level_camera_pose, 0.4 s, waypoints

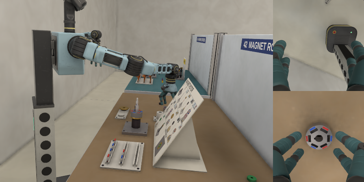R 223 414 1432, 0 100 0, -76 0 64, 59, tips 19 -38 131, 19 38 131, -19 38 131, -19 -38 131. L -303 239 1847, 0 100 0, 42 0 -91, 112, tips 19 66 131, 19 -66 131, -19 -66 131, -19 66 131. Base. Camera 1314, 1 23 97, 100 -5 0
R556604608500600500424500564059t500500500i500500500m500500500r500500500 L424560712500600500542500409112t500500500i500500500m500500500r500500500 B500500500

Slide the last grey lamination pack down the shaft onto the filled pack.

R555604608500600500424500565060i500500499
